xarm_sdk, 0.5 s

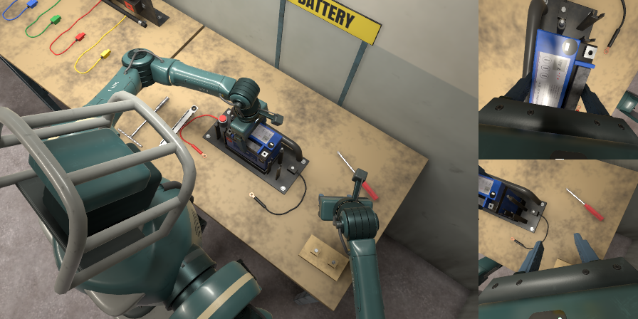R 436 -216 965, 35 35 -87, 70 -72 -1, 60. L 438 83 888, 2 -12 -99, -99 -16 0, 87. Base. Camera 100 -264 1861, 24 30 -92, 72 -69 -4
right.set_servo_cartesian([436.5, -215.8, 964.6, -179.6, -29.8, 43.8])
right.set_gripper_position(463)
left.set_servo_cartesian([437.8, 83.3, 888.1, 179.9, -7.1, -80.7])
left.set_gripper_position(671)
base.move(0.0, 0.0, 0.0)

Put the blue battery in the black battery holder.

right.set_servo_cartesian([435.3, -216.0, 965.3, -179.7, -29.9, 43.9])
left.set_servo_cartesian([437.0, 83.4, 884.0, 180.1, -7.3, -80.6])
left.set_gripper_position(594)
base.move(-0.1, 0.0, 0.0)
